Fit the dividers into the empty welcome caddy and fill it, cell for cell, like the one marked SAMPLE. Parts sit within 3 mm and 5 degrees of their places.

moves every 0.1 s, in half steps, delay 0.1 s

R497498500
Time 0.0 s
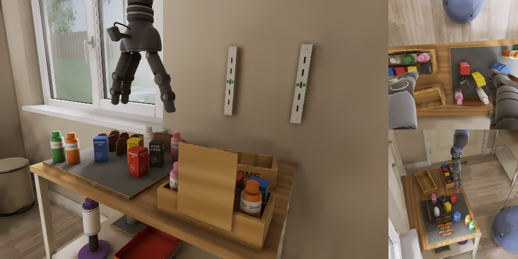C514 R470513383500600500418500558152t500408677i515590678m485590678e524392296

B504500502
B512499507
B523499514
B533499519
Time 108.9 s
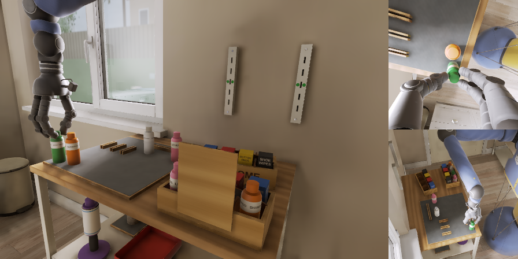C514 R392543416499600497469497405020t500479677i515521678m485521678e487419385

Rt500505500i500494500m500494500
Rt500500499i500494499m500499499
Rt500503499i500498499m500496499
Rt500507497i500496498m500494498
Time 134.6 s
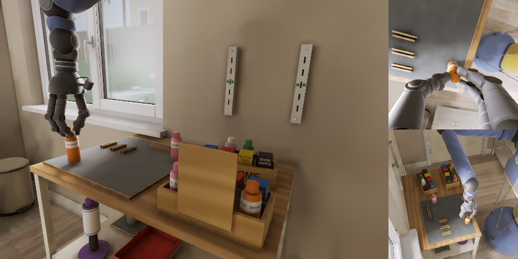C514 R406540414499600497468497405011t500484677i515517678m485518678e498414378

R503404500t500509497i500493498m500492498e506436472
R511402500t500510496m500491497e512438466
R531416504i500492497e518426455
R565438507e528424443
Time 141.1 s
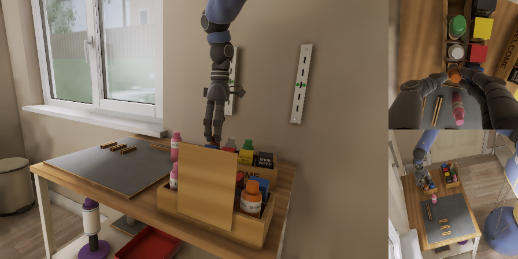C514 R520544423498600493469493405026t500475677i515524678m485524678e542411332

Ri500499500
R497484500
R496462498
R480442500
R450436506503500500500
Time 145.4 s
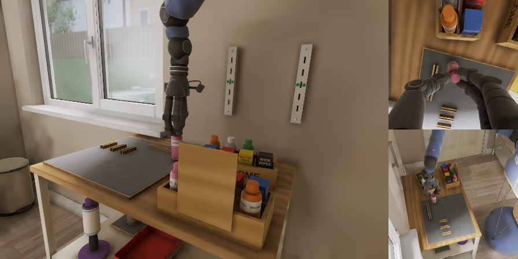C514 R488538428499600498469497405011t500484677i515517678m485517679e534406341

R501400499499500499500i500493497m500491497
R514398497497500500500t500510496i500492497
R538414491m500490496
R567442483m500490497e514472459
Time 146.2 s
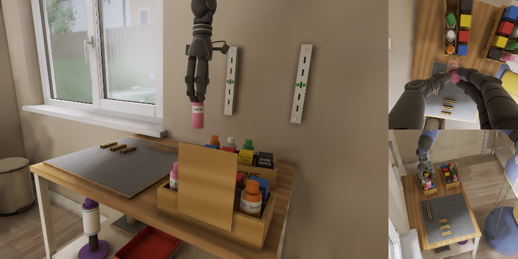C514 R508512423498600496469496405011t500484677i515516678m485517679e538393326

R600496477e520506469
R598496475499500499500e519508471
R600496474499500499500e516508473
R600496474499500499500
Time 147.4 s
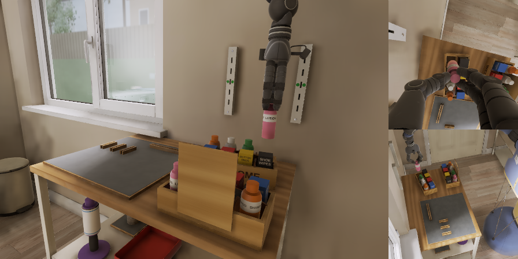C514 R559515410497600493469493405011t500484677i515516678m485517679e548398311

R499500499
hold
R497498500
hold
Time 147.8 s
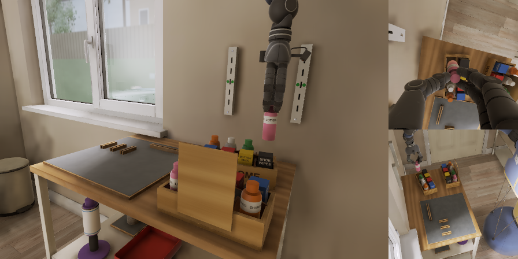C514 R560516410498600493469493405011t500484677i515516678m485517679e548398311

hold
hold
R497512497501500501500e501510507
R497532497501500504500
R499550499501500504500
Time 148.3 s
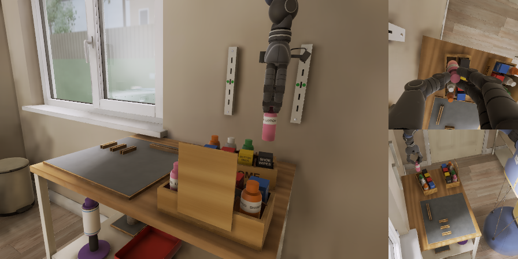C514 R560518410497600494469493405011t500484677i515516678m485517679e548400312

R497562500
R497566500
R496564498e514554512
R496554498e517560506
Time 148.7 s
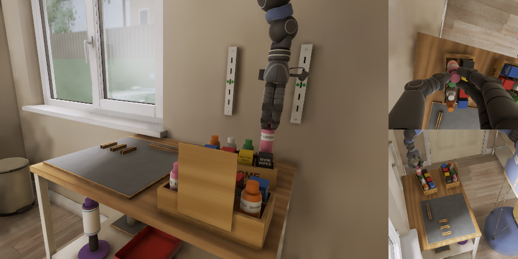C514 R560533411495600494469493405011t500484677i515516678m485517679e551409314

R497544497
R499530499
R497520500
R497510500
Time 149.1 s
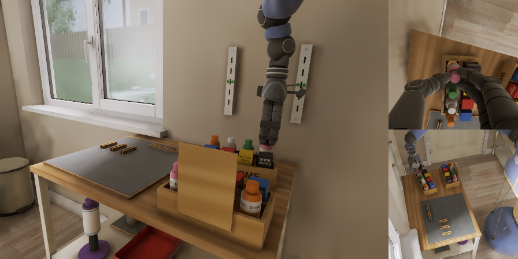C514 R560542410495600494469493405011t500484677i515516678m485517679e553416314

R496506498
hold
R497500500
hold
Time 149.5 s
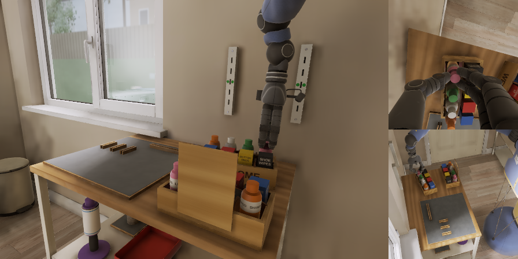C514 R560544410495600494469493405011t500484677i515516678m485517679e553417314

hold
Rt500508497i500494498m500493497
Rt500503499i500498499m500497499
Rt500499500i500501500m500501500
Rt500498500i500502500m500502500
Rt500497500i500503500m500503500
Rt500496500i500504500m500504500
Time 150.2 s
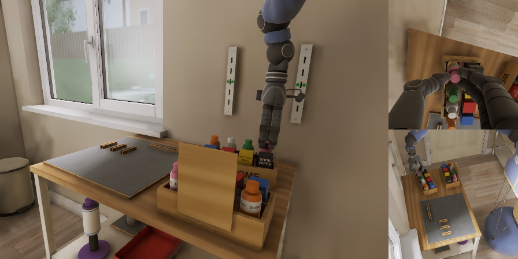C514 R560544410495600494469493405015t500482677i515518678m485519679e553417314

Rt500488500i500513500m500511500
Rt500481499i500519500m500517499
Rt500484499i500515500m500515499
hold
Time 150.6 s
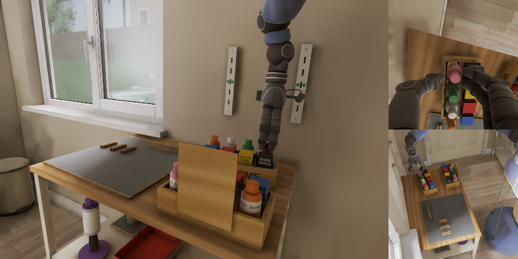C514 R560544410495600494469493405044t500466677i515533678m485532678e553417314

hold
hold
R499494499
R499474499
R496452498
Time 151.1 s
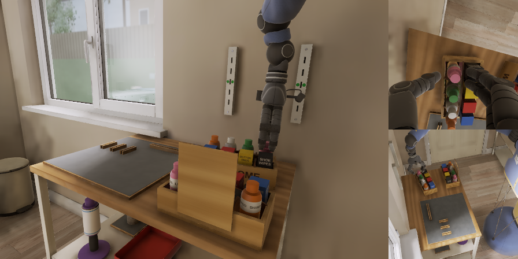C514 R560544410495600494469493405055t500461676i515538678m485538678e553416314

R494426494
R492410488
R482406473
R473414457499500501500e502460456
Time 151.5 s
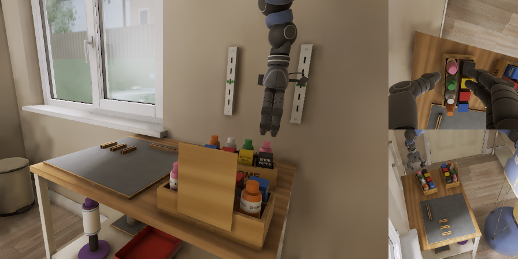C514 R558527409495600495469494405055t500461676i515538678m485538678e553407307

R471428450e502464453
R471444453e504474458
R475462463
R484474474
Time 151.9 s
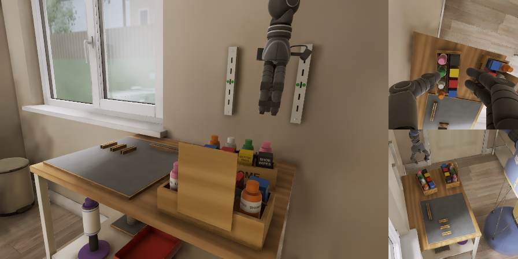C514 R553514399495600495469494405055t500461676i515538678m485538678e553401298

R488486484
R490488490
hold
hold
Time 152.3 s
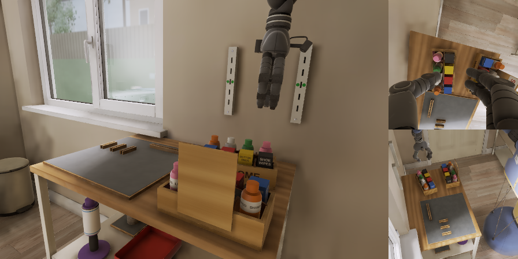C514 R551511395495600494469493405055t500461676i515538678m485538678e554399294

hold
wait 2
R497496497
hold
hold
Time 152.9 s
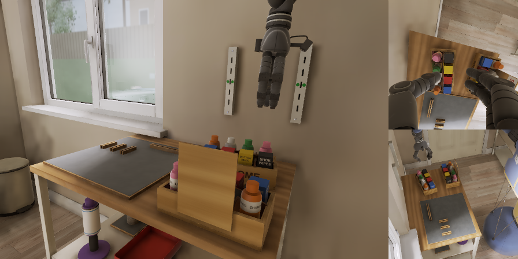C514 R551511395495600494469493405055t500461676i515538678m485538678e554399294

hold
hold
hold
hold
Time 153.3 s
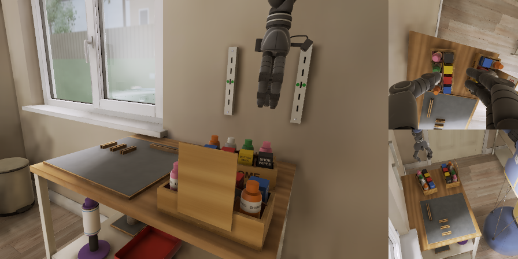C514 R551511395495600494469493405055t500461676i515538678m485538678e554399294

hold
hold
hold
hold
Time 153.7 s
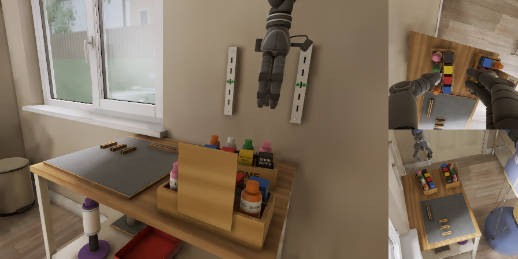C514 R551511395495600494469493405055t500461676i515538678m485538678e554399294

done
